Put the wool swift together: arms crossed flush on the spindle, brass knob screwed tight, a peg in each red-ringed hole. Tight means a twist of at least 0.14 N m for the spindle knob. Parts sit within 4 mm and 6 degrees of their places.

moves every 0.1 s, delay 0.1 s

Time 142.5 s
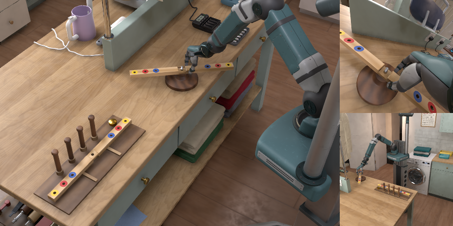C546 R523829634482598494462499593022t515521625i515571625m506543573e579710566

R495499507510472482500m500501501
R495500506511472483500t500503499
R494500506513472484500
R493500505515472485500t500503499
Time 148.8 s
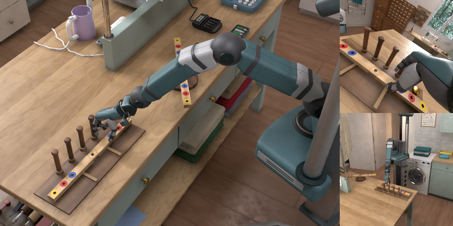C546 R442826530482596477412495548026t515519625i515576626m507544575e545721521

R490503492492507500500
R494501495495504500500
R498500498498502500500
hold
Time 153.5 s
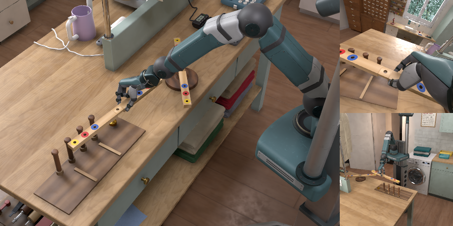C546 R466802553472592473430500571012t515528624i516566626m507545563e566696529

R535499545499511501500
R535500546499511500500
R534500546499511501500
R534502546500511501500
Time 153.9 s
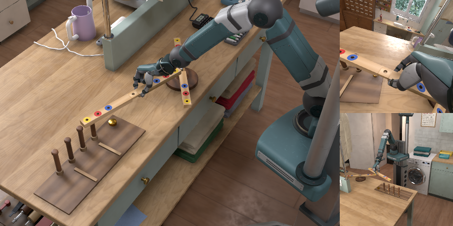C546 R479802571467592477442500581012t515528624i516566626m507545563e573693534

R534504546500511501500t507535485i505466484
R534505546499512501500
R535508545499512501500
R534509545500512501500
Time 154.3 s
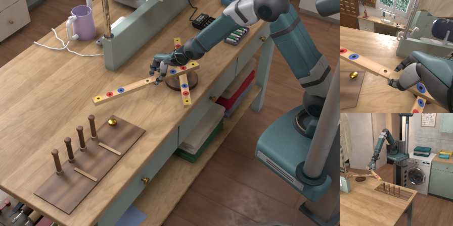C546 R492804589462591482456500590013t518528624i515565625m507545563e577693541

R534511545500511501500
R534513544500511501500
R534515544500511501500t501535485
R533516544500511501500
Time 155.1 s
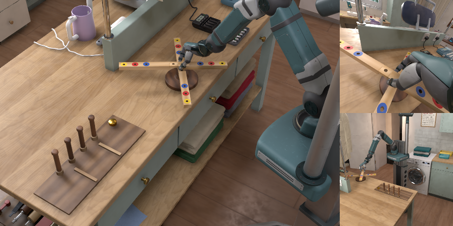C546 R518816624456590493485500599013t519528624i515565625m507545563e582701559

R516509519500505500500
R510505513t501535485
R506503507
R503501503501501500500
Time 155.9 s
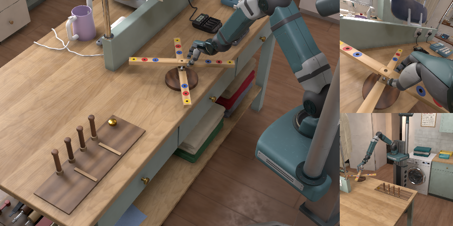C546 R523820632455589496491500600013t518528624i515565625m507545563e583703562

hold
R500499500500500500500
hold
hold
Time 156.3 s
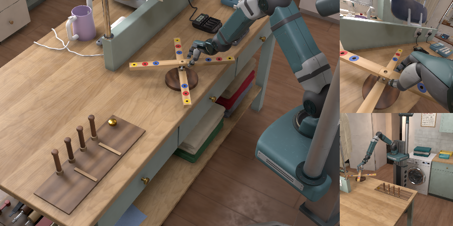C546 R523820632456590496491500600012t514528624i515566625m507545563e583703562

R499504499499501501500
R499508499498502501500
R499511499
R500511500
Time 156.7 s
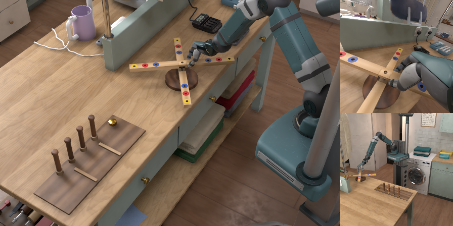C546 R523822631455589496493501600012t513528624i515566625m507545563e582705563

R500511500499500500500
R500510500t506535486i506465484
R500510500500500500500
R500509500502499500500
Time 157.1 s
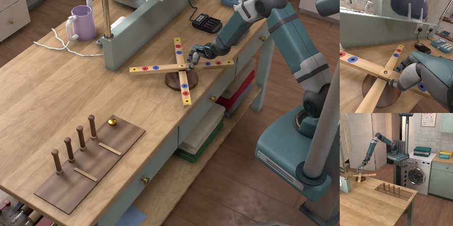C546 R523826631455589495493502600012t513528624i516566625m507545563e581708565

R500507500503499500500
R500506499503499500500
R500506499502499500500
hold
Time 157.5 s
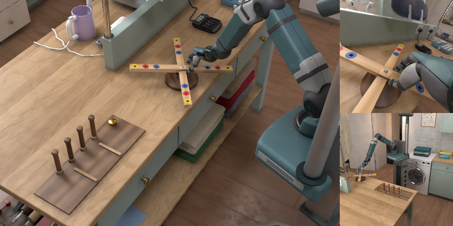C546 R523828632454589498492498600013t514528624i517565625m507545563e580710566

hold
hold
Rt505535485
hold
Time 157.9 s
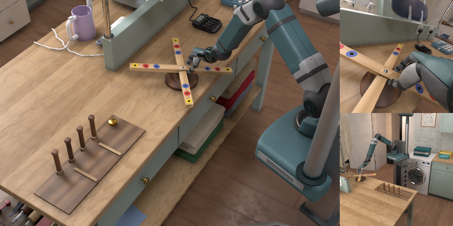C546 R523829632454589498492498600013t515528624i517566626m507545563e580710566

hold
R499497499
R499493499
R499490499
R500489499
R500490499
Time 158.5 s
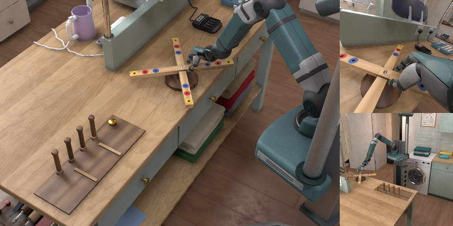C546 R523827632455589498491498600013t514528624i516566626m507545563e581708565

R499492500t506535485
R499496500
hold
hold
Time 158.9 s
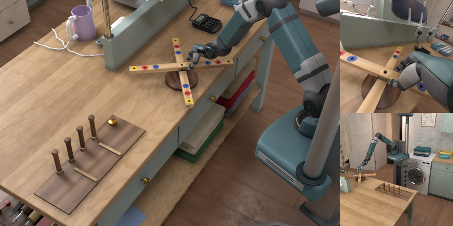C546 R523824632455589498491498600013t515528624i517566626m507545563e581706564

hold
hold
hold
Rt507535485
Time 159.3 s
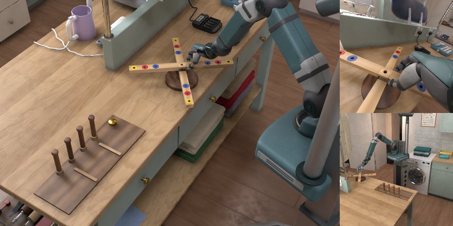C546 R523824632455589498491498600013t515528624i517566626m507545563e581706564

hold
hold
R501503499499501500500
R502506500498501500500
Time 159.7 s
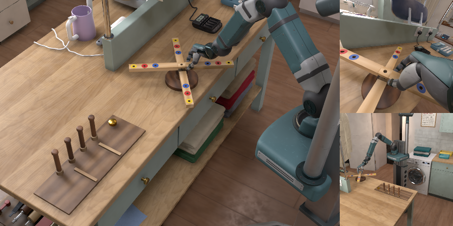C546 R523824632455589498491498600013t517528624i516566626m507545563e581707564

R501509500
R500509500
R500509500502499500500
R500507500503498500500
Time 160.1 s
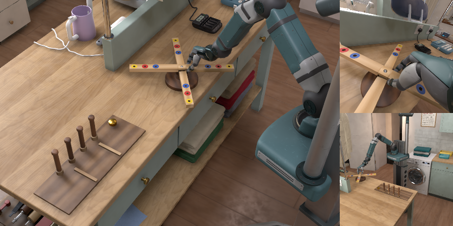C546 R524828632455589497492500600013t517527624i516566626m507545563e580709566

hold
hold
hold
hold
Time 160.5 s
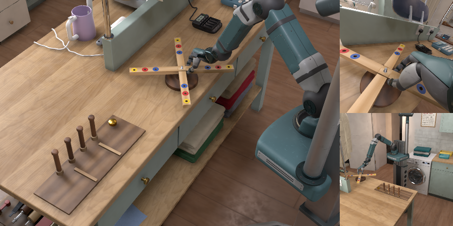C546 R524830632455589498490498600013t517528624i516566626m507545563e580710566

hold
hold
hold
R500500500t501519495i502481494
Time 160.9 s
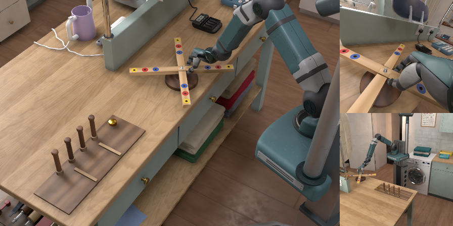C546 R524829632455589498490498600013t518528624i516566626m507545563e580710566

Rt499500500i500499500
Rt500498500i500502500
Rt500496500i500504500
Ri501504500
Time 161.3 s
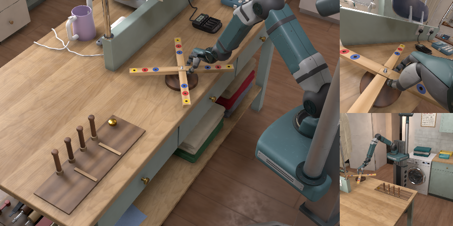C546 R524829632455589498491497600017t517525625i516569626m507545563e580710566

hold
Ri500501500m500499504
Rt499500500i499499500m500498507
Rm500499509
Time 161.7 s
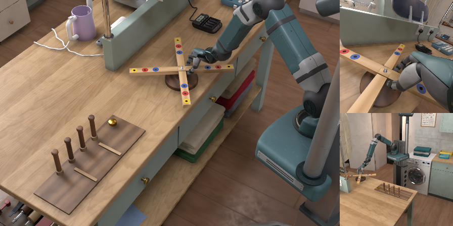C546 R524830632455589498491497600019t517523625i516571626m507543566e580710567

hold
Rt499501500m500501504
Rm500500503
hold
R501496500t499497500i499503500
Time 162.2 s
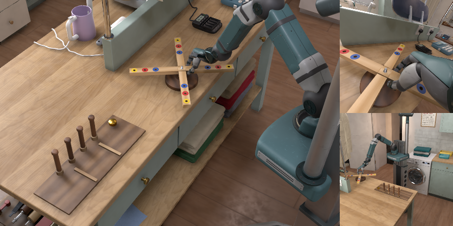C546 R524830632455589498491497600018t516524625i516570626m507543574e580710567

R503489500
R503482499t500495500i500505500
R501479497500500501500
R493480490500499502500t500497500
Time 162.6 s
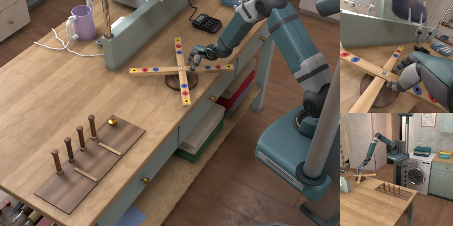C546 R524823631455589498491497600025t515519625i515575626m507543574e582706564

R482483481500497503500
R471487472500495504500
R463488466500494504500
R459493463499494505500
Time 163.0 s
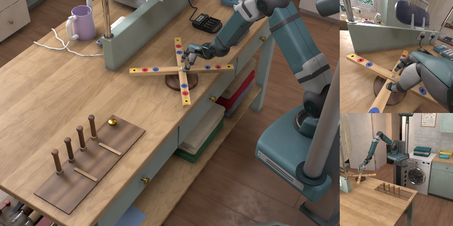C546 R514817621451587496485496599026t515518625i516575626m507543574e580702558

R458498462499494505500
R458504461498494505500
R457508461498494505500
R457511461498494506500
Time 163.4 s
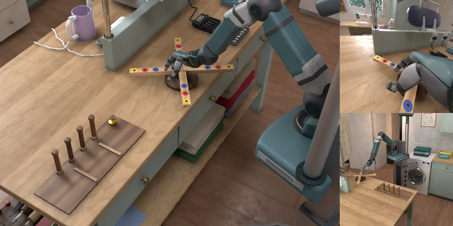C546 R497818606446583489477497597026t515518625i516575626m507543574e572703552

R458512461498494506500
R458512462498494505500i499501500
R458511462498493505500
R458512462498494505500
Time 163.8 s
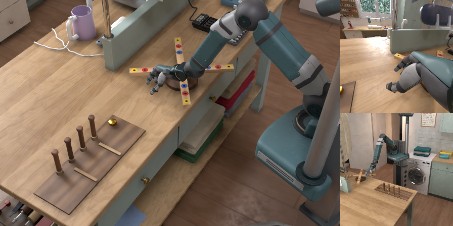C546 R480823590441579482469498595027t515518625i515576626m507543574e562709547

R459512462497494505500
R459512463497494505500t500499500
R460511464497495505500
R465510468497495505500
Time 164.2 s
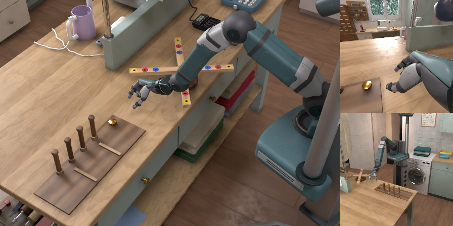C546 R463827575438574474461499592027t515517625i515576626m507543574e553718542

R473508474498496504500
R482505482
R489503489499499501500
R493501494499499501500
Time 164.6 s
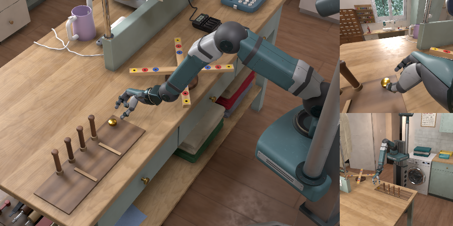C546 R455830567436571470458500591028t515517625i515576626m507543574e549722539

R497501497
hold
hold
hold
hold
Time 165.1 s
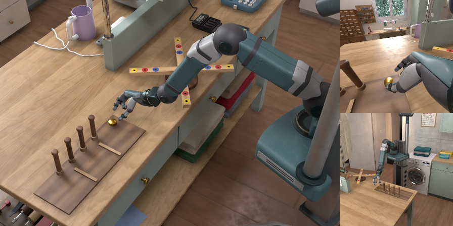C546 R454830566436571470458500591028t515517625i515576626m507543574e549723538

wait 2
R497507499
R492515497500499500500t500501500i500499500
R490521495
R490520495500498500500t500502500i500498500
R493514496
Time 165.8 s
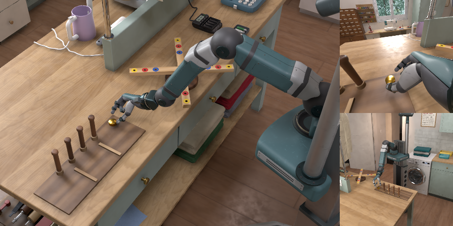C546 R451836565436571469457500590027t515518625i515576626m507543574e545730538

R495508498
R498504499
hold
R500500500
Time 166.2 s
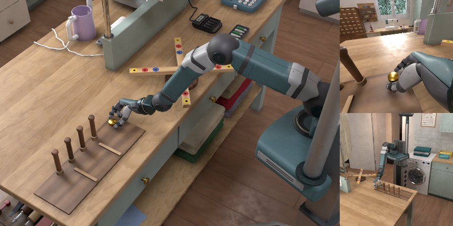C546 R449840564437571469456500590025t515519625i515574626m507543574e544732538

Rt500505500i500492500
hold
Rt500505500i500492500
Rt500505499i501492499
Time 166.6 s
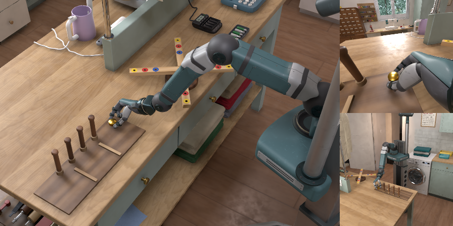C546 R449840564437571469456500590018t515523625i515568626m507543574e544732538

Rt500501499i501496499
Rt500507499i501491498m499500499
R500500500t501513497i502487496m500500497
Rt501518496i502484495
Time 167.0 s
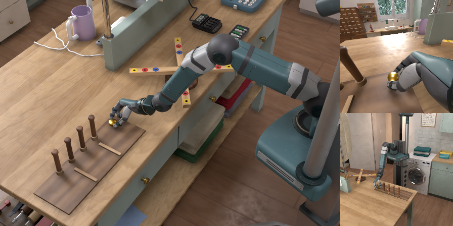C546 R449840564437571469456500590016t515523624i515565626m506543573e544733538

Rt502517496m500500497
Rt502518496i502484495m500500497
Rm500500497
R500500500m500500497
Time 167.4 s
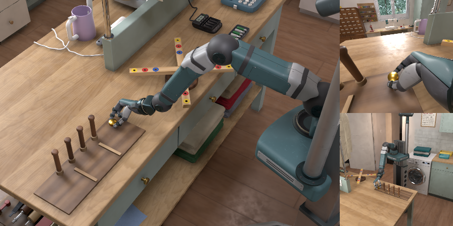C546 R449840564437571469456500590015t515524624i515564625m507543569e544733538

hold
Rt502517496m500500497
hold
Rt501513497i502488497
Rt500504499i500496499m500500501
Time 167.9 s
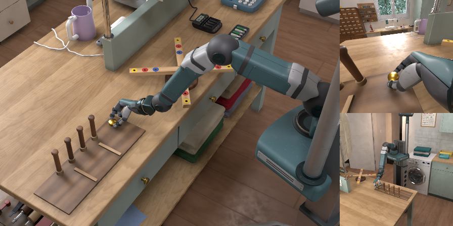C546 R449840564437571469456500590015t515524624i515564625m507543566e544733538

Rt500499500i500501500m500500502
Rt500497500i500503500
Rt500495500i500504500
Rt500490500i500512500m500500502
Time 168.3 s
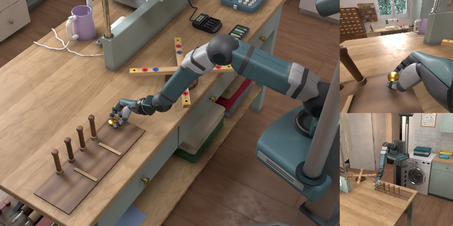C546 R449840564437571469456500590020t515521624i515568626m507543567e544733538

Rt500495500i500510500m500500505
Rt500498500i500506500m500500505
Rm499500504
Rt500501500
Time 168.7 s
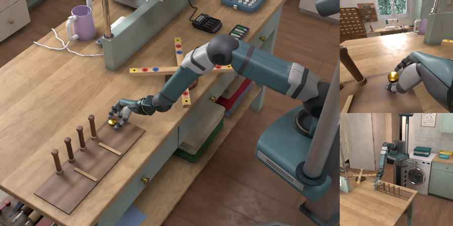C546 R449840564437571469456500590029t515516625i515577626m506543573e544733538

hold
Rm500500501
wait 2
R505492502
R509485504500501500500
R511480505
